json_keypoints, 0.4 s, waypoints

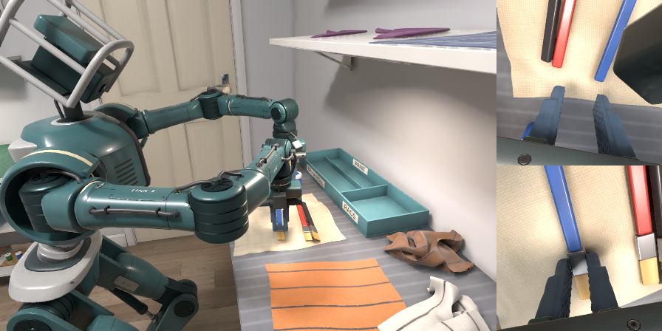R 488 -78 23, 0 1 -100, 98 -18 0, 17. L 541 62 84, 0 0 -100, -99 11 0, 31. Base. Camera 345 -774 498, 9 92 -39, 99 -13 -7
{"right": {"points": [487.5, -79.3, 143.4, 469.6, -75.2, 23.3, 506.3, -81.8, 23.4]}, "left": {"points": [540.9, 62.7, 203.9, 515.7, 64.9, 83.9, 566.2, 59.6, 84.0]}, "base": [0.0, 0.0, 0.000]}

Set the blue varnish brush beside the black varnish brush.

{"right": {"points": [488.9, -96.3, 174.1, 472.8, -92.8, 54.1, 506.3, -98.0, 54.2]}, "left": {"points": [541.3, 59.2, 202.1, 518.1, 61.1, 82.1, 564.7, 56.2, 82.2]}, "base": [0.0, 0.1, 0.000]}
